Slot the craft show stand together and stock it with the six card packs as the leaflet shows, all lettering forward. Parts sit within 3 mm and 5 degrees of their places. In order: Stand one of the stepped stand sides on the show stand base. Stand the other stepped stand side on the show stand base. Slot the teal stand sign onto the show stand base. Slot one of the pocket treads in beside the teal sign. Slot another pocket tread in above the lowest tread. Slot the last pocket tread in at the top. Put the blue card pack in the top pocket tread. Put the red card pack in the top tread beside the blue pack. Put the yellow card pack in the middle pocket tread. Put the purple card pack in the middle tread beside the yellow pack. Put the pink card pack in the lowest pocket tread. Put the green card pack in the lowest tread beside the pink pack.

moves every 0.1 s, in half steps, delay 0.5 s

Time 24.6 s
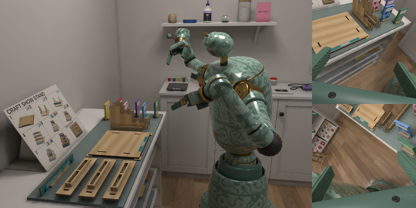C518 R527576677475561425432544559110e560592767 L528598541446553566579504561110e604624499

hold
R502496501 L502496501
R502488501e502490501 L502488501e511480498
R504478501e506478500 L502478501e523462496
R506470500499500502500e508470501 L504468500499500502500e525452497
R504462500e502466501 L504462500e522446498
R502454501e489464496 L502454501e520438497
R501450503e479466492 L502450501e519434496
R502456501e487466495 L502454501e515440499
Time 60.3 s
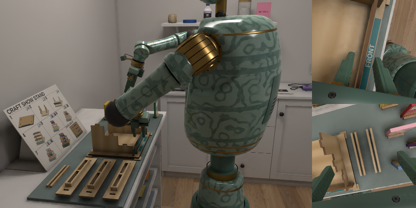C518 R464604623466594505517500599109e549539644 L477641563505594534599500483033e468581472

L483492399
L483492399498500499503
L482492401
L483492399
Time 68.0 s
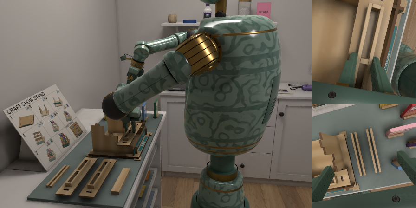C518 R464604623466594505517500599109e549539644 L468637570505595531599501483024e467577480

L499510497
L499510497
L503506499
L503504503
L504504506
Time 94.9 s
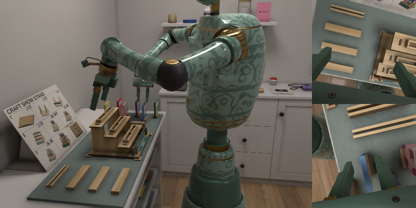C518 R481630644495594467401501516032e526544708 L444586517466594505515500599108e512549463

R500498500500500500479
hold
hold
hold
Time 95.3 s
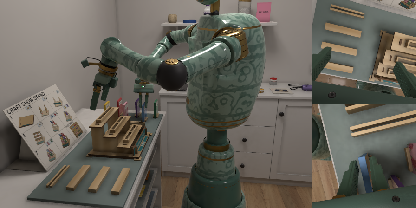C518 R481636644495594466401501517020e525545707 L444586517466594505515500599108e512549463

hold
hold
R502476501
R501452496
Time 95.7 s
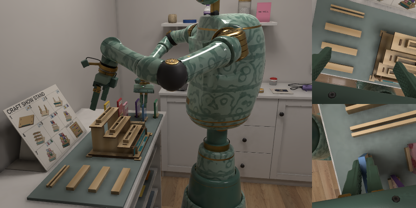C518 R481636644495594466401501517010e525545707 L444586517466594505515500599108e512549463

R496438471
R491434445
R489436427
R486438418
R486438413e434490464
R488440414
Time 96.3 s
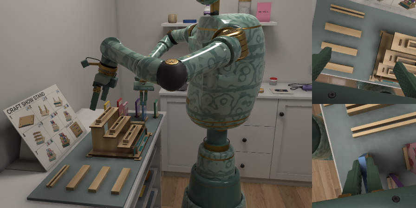C518 R481629643495594466401501517010e526543708 L444586517466594505515500599108e512549463

R487442416
R483442414499500502500
R478446412
R471450412
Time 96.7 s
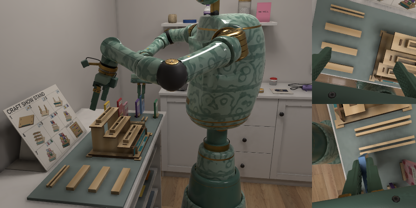C518 R478615627495594466401501517010e515542703 L444586517466594505515500599108e512549463

R464458414
R458464413
R448472416
R441480418
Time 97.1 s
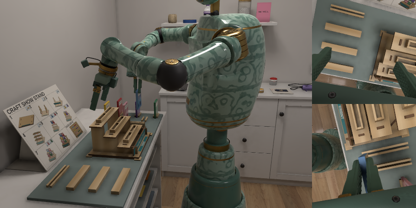C518 R474603608495594467401500517010e500539691 L444586517466594505515500599108e512549463

R436488422
R432494427
R434498432
R436500437499500502500
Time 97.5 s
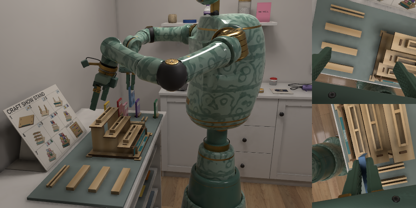C518 R466594589495594467401500516010e487536674 L444586517466594505515500599108e512549463

R440502443
R448504450
R460510464499500502500
R472516477
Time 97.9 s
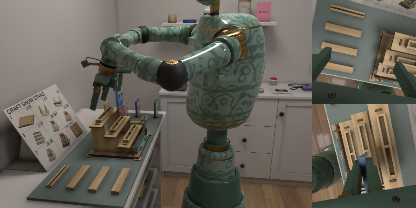C518 R451592572495594467401501516010e480536655 L444586517466594505515500599108e512549463

R486512491
hold
hold
hold
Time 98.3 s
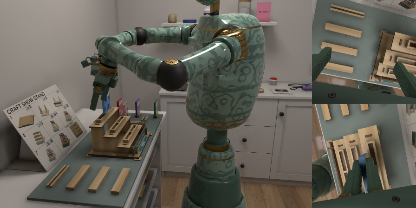C518 R439593560495594467401500516010e477537640 L444586517466594505515500599108e512549463

R500504500
R500510500
R500510500
R500508500
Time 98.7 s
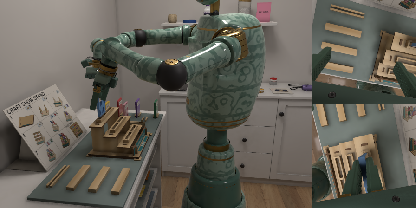C518 R436595558494594467401500516010e477538637 L444586517466594505515500599108e512549463

R502508501
R502508501
hold
hold
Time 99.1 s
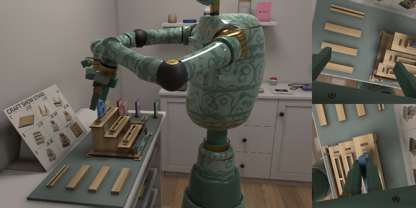C518 R436596558494594467401500516010e477539637 L444586517466594505515500599108e512549463

hold
R500508500
R500516500
R500514500
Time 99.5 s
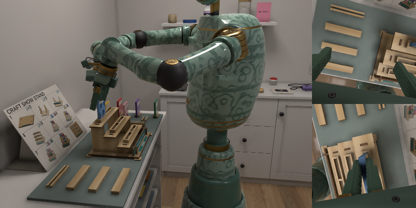C518 R436598558494594467401500516010e477539637 L444586517466594505515500599108e512549463

R500506500500500500518
R502502501
hold
hold
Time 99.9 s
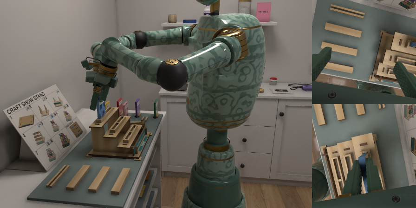C518 R436600558494594467401500516010e477541637 L444586517466594505515500599108e512549463

hold
hold
R502472501
R502448507500500500503
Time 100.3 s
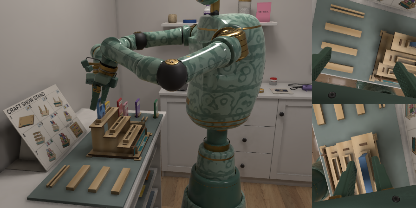C518 R436601558495594467401500516028e478541636 L444586517466594505515500599108e512549463

R508452541
R515470578
R517484603
R516496609500500500504
R516504609503500499500
R515510606
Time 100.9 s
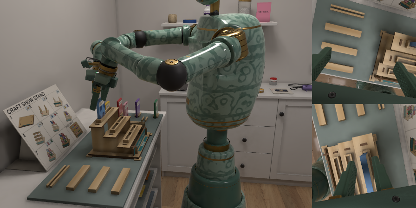C518 R436594559494594467401500516031e477537641 L444586517466594506515500599108e512549463

R513518608
R508526608
R506530607
R505536605503500499500
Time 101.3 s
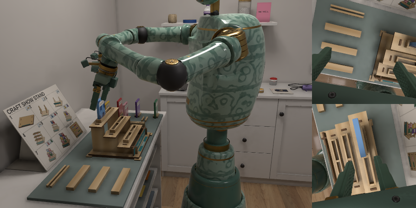C518 R440592581494594467401499517035e482535663 L444586517466594505515500599108e512549463

R502538601
R501540599
R500542601
R500542601
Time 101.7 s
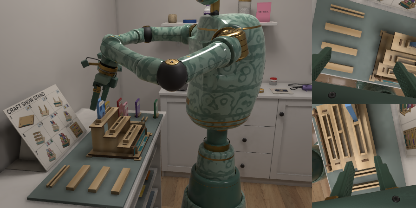C518 R442596604494594467401500517035e491537680 L444586517466594505515500599108e512549463

R501542599503502499500
R501542599
R499542598
R500542596
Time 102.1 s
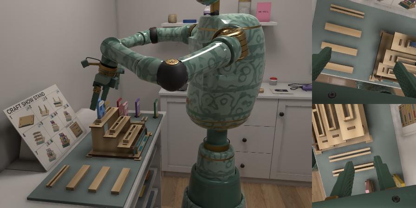C518 R442604626495595468401500516035e500540692 L444586517466594505515500599108e512549463

R500538590
R501532577
R501522554
R501512532503500499500
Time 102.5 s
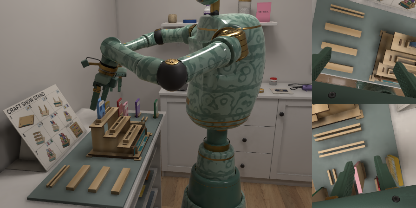C518 R442614648495595469401500517035e508543698 L444586517466594505515500599108e512549463

R501504515
hold
hold
hold
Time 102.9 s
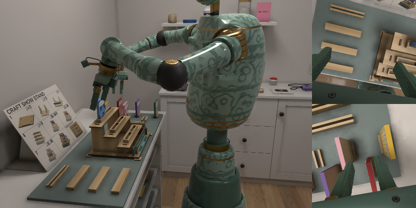C518 R442622667495595469402500517035e511545700 L444586517466594505515500599108e512549463

R501520498e493502495
R501540498500498500500
R501548498
R501548498499500502486
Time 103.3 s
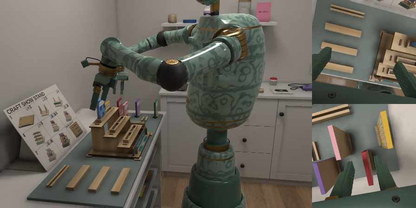C518 R442623670495595470401501517035e511545700 L444586517466594505515500599108e512549463

R501540498
R503528499
R502514501
hold
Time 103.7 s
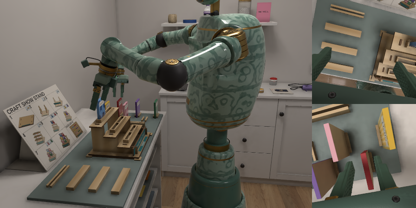C518 R442630669496595470401501516035e509548698 L444586517466594505515500599108e512549463

hold
R500500500500500500479
hold
hold
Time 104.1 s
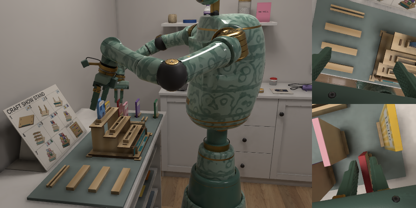C518 R442637669495595469401500516021e508551696 L444586517466594505515500599108e512549463

hold
hold
hold
R502474501
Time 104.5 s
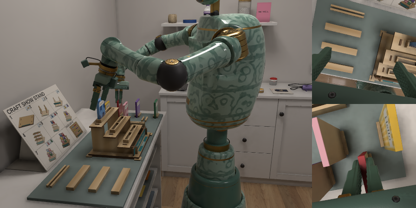C518 R442637669495595469401500516010e508551696 L444586517466594505515500599108e512549463

R500446496
R496432471
R492428441
R488428425
R486430418
R485432415
R487432416
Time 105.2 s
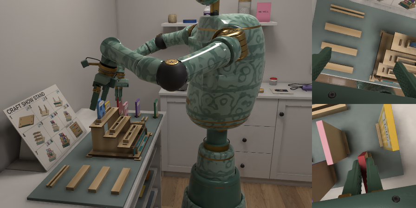C518 R442630668495595469401500517010e509547698 L444586517466594505515500599108e512549463

R488434414
R488436412
R491442407e460472459
R494448404
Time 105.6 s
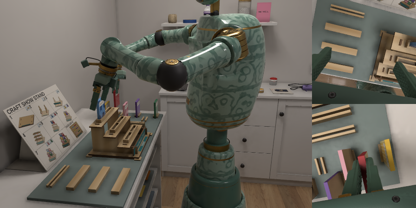C518 R439614652495595470401500517010e505542695 L444586517466594505515500599108e512549463

R499456401
R502464398
R508476394
R510486395
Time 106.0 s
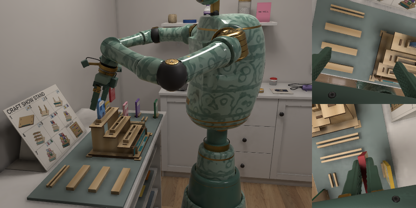C518 R436600632495595469401500516010e497536688 L444586517466594505515500599108e512549463

R513492398
R515498403
R514504413
R511508427
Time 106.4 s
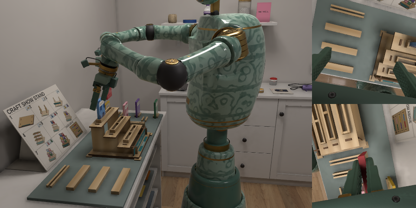C518 R436592610495595470401500516010e488533676 L444586517466594505515500599108e512549463

R508518452
R505526476
R502518494
hold
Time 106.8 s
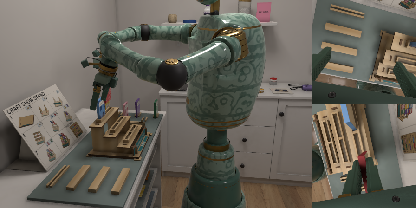C518 R439591588495595470401500516010e482533662 L444586517466594505515500599108e512549463

R502500501
hold
hold
R502504501
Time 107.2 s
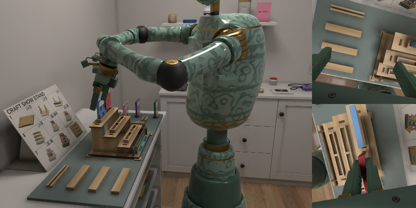C518 R440595579495595470401500516010e480536657 L444586517466594505515500599108e512549463

R504508501
R504510501
R502508501
R500508500
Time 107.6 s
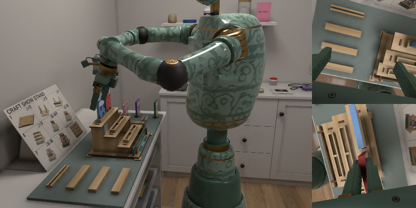C518 R440595579495595469401500516010e480536657 L444586517466594505515500599108e512549463

R500508500
hold
hold
R500504500
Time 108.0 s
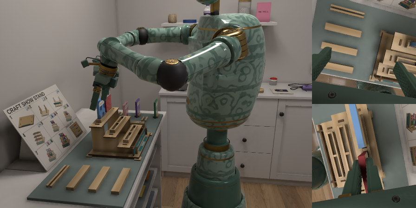C518 R440597579495595469401500516010e480537657 L444586517466594505515500599108e512549463

R500498500
R500494500
R502490501
R502488501
R500488500
hold
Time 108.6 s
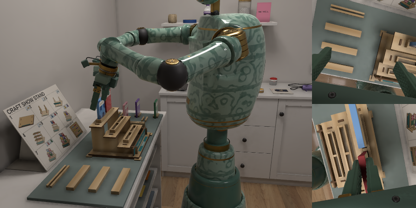C518 R440597579495595469401500516010e480537657 L444586517466594505515500599108e512549463

hold
hold
R502504501
R502510501
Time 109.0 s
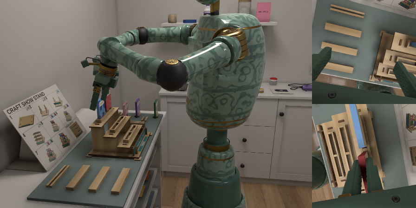C518 R440596579495595469401500516010e480536657 L444586517466594505515500599108e512549463

R502512501
R500508500
R500508500
R502506501
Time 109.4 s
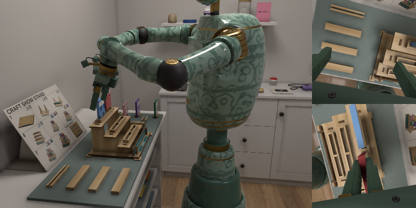C518 R440596579495595469401500516010e480536657 L444586517466594505515500599108e512549463

R502504501
hold
hold
hold
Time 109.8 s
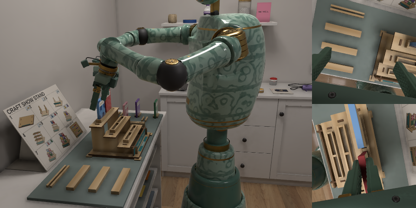C518 R440598579495595469401500516010e480538657 L444586517466594505515500599108e512549463

R500506500
R500514500
R503514499
R503508499500500500518
hold
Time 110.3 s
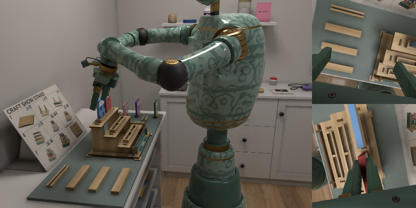C518 R440599579495595469401500516010e480538657 L444586517466594505515500599108e512549463

hold
hold
hold
R500498500
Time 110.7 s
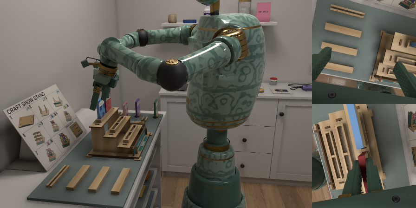C518 R440601579495595469401500516012e480539657 L444586517466594505515500599108e512549463

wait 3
R502476501
R502456505500500500503
R507454533
R512464564500500500503
R512484588
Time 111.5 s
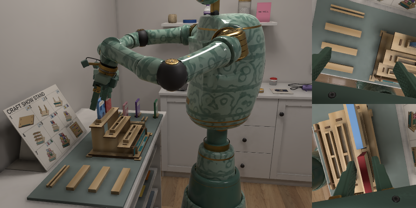C518 R440601579495595469401500516028e480539657 L444586517466594505515500599108e512549463

R511502596
R502518597500498500500
R492528593
R485536591
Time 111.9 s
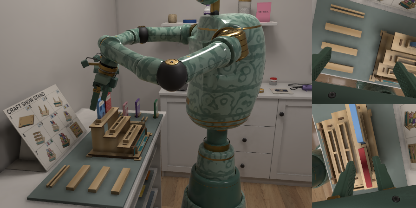C518 R441593586495595469401500516034e482534664 L444586517466594506515500599108e513549463

R479540588501500498503
R474544584
R471546581500500500500
R471548581
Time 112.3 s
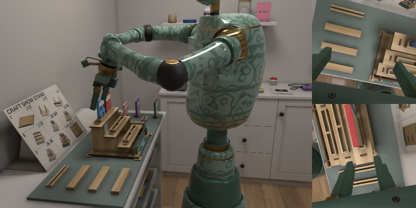C518 R441596607495595469401500515034e490536679 L444586517466594505515500599108e513549463

R472548579
R472548579
R472548579
R472546573500500500500
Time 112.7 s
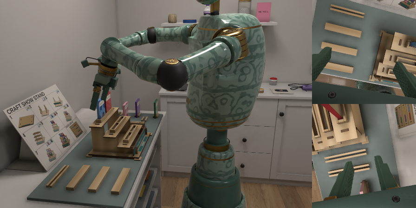C518 R436605625496595469401500515037e495540685 L444586517466594505515500599108e513549463

R477538562
R483526545
R490516526
R495506513
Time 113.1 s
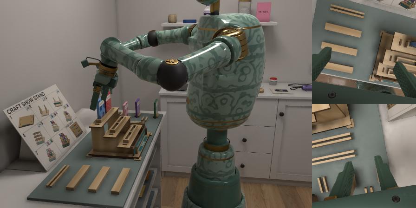C518 R429616643496595469401500515037e496545687 L444586517466594505515500599108e513549463

hold
hold
R502520501
R500540500499502502500
